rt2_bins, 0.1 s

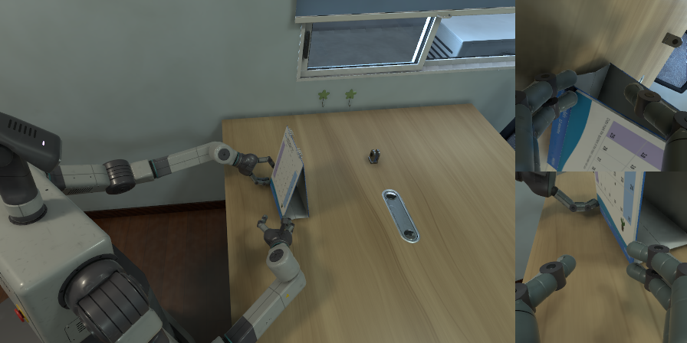R 623 -258 82, 68 62 -39, 58 -78 -22, 49, tips 0 -34 146, 12 32 147, -12 33 146. L 811 -97 53, 56 -59 -57, 60 -18 78, 45, tips 0 32 145, 12 -31 147, -12 -31 146. Camera 64 -637 1059, 53 43 -73, 63 -78 0

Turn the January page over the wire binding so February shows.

0 128 128 128 128 128 128 155 128 128 128 128 128 128 128 128 128 128 128 129 128 128 128 164 128 128 128 128 128 128 128 128 128
